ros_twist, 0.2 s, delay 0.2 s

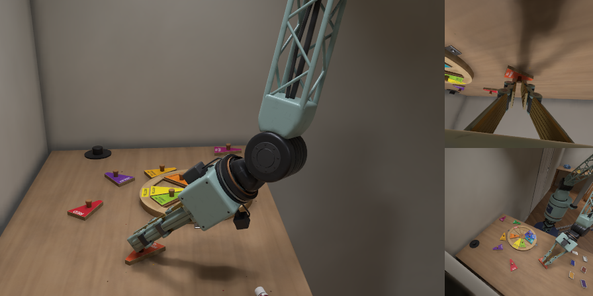R 623 667 43, 75 23 -63, -29 96 0, 14. Base. Camera -56 1311 577, 56 -75 -35, -80 -60 0

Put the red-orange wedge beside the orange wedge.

twist: {linear: {x: 0.000, y: 0.000, z: 0.030}, angular: {x: 0.00, y: 0.00, z: 0.00}}
gripper: {position: 0.000}
cmd_vel: {linear: {x: 0.000, y: 0.000}, angular: {z: 0.00}}
